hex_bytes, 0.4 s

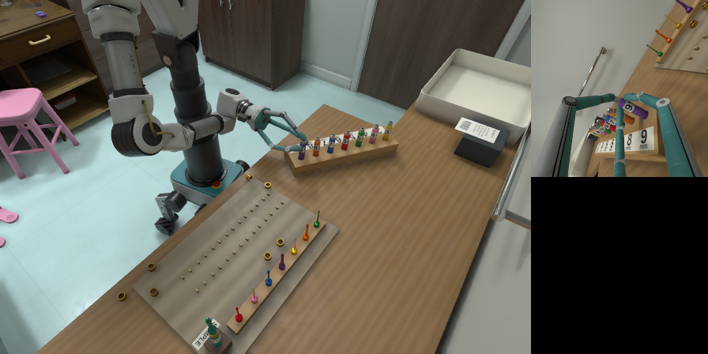R 99 616 698, 76 4 -65, -4 100 2, 19, tips 0 -16 199, 13 8 201, -13 8 201. Base. Camera 724, -1 74 67, 100 1 0

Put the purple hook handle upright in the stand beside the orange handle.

7FF819801800800800FA6800800800800800800800800800800800800
